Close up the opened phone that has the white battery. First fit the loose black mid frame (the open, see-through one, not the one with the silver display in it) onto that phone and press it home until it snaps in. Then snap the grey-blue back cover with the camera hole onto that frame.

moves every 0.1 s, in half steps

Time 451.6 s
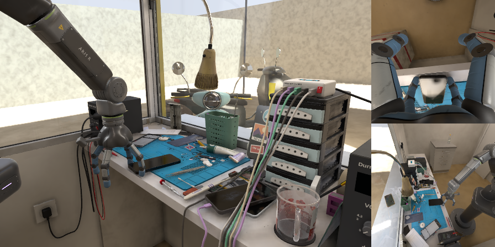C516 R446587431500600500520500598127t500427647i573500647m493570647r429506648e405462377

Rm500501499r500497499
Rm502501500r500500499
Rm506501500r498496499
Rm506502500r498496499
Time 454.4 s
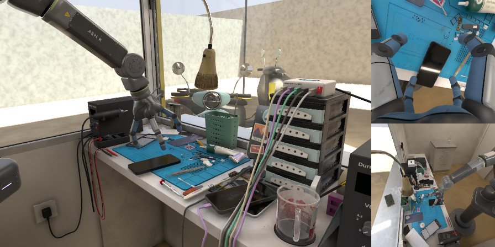C516 R475568457530593520524513404131t500426647i573500647m500573647r427500647e396461398

R505490473560552459500
R495492470564544457500
R490492468564538457500
R489494469559532461500e482488486
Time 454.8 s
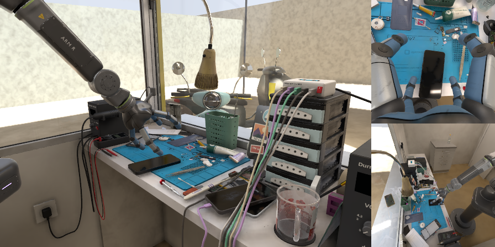C516 R476567454553576537508539408131t500426647i573500647m500573647r427500647e388455394

R491496475548524469500
R493496483534514477500
hold
R498498495
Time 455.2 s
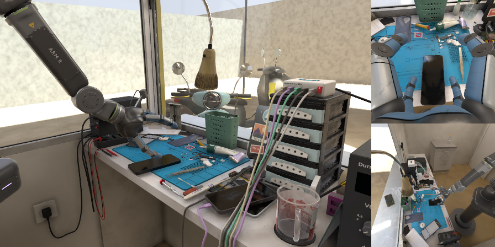C516 R475565450568558545505558418131t500426647i573500647m500573647r427500647e388454393

hold
hold
hold
R504516505499500502500t500501500
R508532506495500504500t500503500i498500500m500498500r502500500
